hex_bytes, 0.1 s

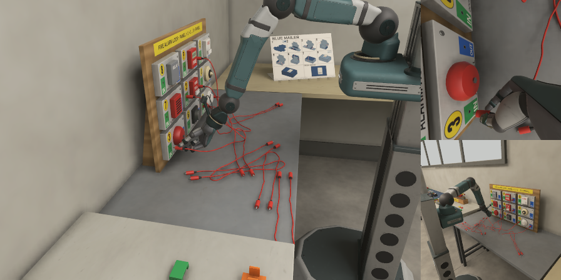R -124 559 1065, -90 29 -33, 16 92 36, 1, tips 15 36 124, 16 59 126, 6 45 63. Base. Camera 1442, -2 45 89, 100 4 0

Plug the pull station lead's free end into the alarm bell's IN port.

80F7FF81F7BE803839FFF800800800800800800800800800800800800
